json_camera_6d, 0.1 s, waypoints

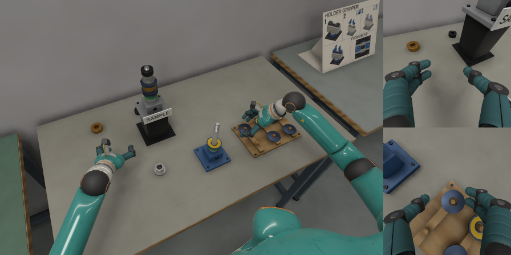R 218 -6 991, -51 33 79, 29 -80 52, 67, tips 0 -43 145, 12 42 146, -12 42 147. L -259 73 870, -1 -33 94, 100 2 2, 61, tips 0 40 146, 12 -39 147, -12 -38 147. Base. Camera 824, 3 -62 -78
{"right": {"position": [0.218, -0.006, 0.991], "rotation": [-0.808, -0.500, -0.312, 0.294, -0.801, 0.521], "gripper": 0.067, "thumb": [0.000, -0.043, 0.145], "index": [0.012, 0.042, 0.146], "middle": [-0.012, 0.042, 0.147]}, "left": {"position": [-0.259, 0.073, 0.870], "rotation": [0.021, -0.944, -0.330, 1.000, 0.016, 0.016], "gripper": 0.061, "thumb": [0.000, 0.040, 0.146], "index": [0.012, -0.039, 0.147], "middle": [-0.012, -0.038, 0.147]}, "base": [0.000, 0.000, 0.000]}

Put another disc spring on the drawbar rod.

{"right": {"position": [0.223, -0.009, 0.998], "rotation": [-0.817, -0.495, -0.296, 0.294, -0.799, 0.524], "gripper": 0.068, "thumb": [0.000, -0.043, 0.145], "index": [0.012, 0.042, 0.147], "middle": [-0.012, 0.042, 0.147]}, "left": {"position": [-0.258, 0.073, 0.869], "rotation": [0.021, -0.944, -0.330, 1.000, 0.016, 0.016], "gripper": 0.062, "thumb": [0.000, 0.040, 0.146], "index": [0.012, -0.039, 0.147], "middle": [-0.012, -0.039, 0.147]}, "base": [0.000, 0.001, -0.001]}
